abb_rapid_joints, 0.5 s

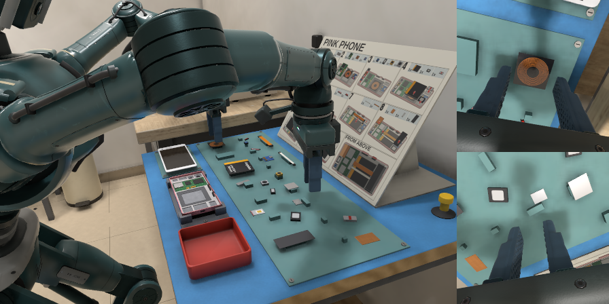R joints 117 37 -123 86 -68 77 -124, 524 -233 54, 1 -1 -100, 28 96 -1, 25. L joints 122 31 -126 105 -66 68 -121, 444 141 37, 0 -1 -100, 1 100 -1, 49. Torso joints 265. Base. Camera 222 -734 376, 26 88 -40, 95 -31 -9
T_ROB_R: MoveAbsJ [116.8,37.4,-122.9,85.5,-67.9,76.8,-124.0], vmax, fine, tool0;
T_ROB_R: g_MoveTo 24.5;
T_ROB_L: MoveAbsJ [121.9,31.4,-125.7,104.7,-66.4,67.5,-120.6], vmax, fine, tool0;
T_ROB_L: g_MoveTo 49.1;
Set_torso [264.8];
Set_base [0.0,0.0,0.0];

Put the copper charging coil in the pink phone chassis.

T_ROB_L: MoveAbsJ [120.9,31.3,-126.0,104.9,-67.5,66.6,-120.0], vmax, fine, tool0;
Set_base [-0.1,0.0,0.0];
